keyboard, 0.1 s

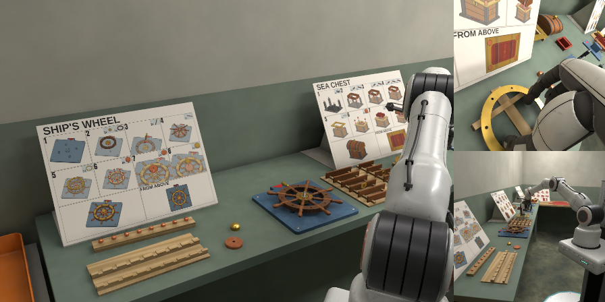R 645 580 1293, 1 100 2, 61 -2 79, 43, tips 34 20 177, 30 108 178, 9 62 105, -14 57 93, -31 56 84. Base. Camera 603, 0 38 92, 100 1 0

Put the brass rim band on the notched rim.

> z22 index 0 5 0
